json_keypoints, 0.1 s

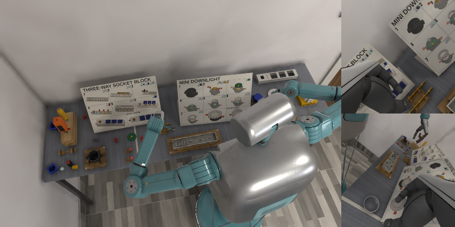R 329 -251 152, 0 1 -100, 34 94 1, 25, tips 15 19 124, 15 75 126, 6 44 74. L 438 294 196, -1 0 -100, -95 31 1, 8, tips 15 -30 125, 15 -63 125, 6 -44 74. Base. Camera -230 432 1498, 48 -14 -87, -35 -93 -4
{"right": {"points": [328.8, -251.2, 272.4, 321.1, -271.9, 152.3, 336.6, -229.3, 152.5], "thumb": [15.2, 18.9, 124.2], "index": [15.3, 74.7, 125.6], "middle": [6.2, 43.6, 74.3]}, "left": {"points": [439.1, 293.6, 316.4, 424.9, 298.0, 196.5, 451.7, 289.3, 196.3], "thumb": [15.2, -30.2, 124.6], "index": [15.4, -62.8, 125.2], "middle": [6.2, -43.8, 74.3]}, "base": [0.0, 0.0, 0.000]}

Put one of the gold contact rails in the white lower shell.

{"right": {"points": [328.9, -251.4, 272.3, 321.2, -272.2, 152.2, 336.8, -229.3, 152.4], "thumb": [14.7, 18.7, 125.0], "index": [15.0, 75.1, 125.7], "middle": [6.2, 43.7, 74.3]}, "left": {"points": [468.8, 287.6, 275.5, 455.3, 291.6, 155.5, 482.8, 284.0, 155.6], "thumb": [15.4, -30.3, 124.7], "index": [15.0, -63.8, 124.9], "middle": [6.2, -43.7, 74.2]}}
